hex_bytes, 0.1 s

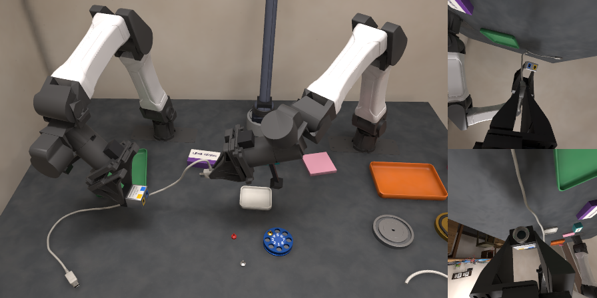R -225 616 543, 60 79 -11, 18 0 98, 44. L -22 569 554, -93 34 12, -9 10 -99, 9. Camera 725, 0 67 74, 100 0 0

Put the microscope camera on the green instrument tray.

78A92A8167D777E87C8DA800800800800800800FFF
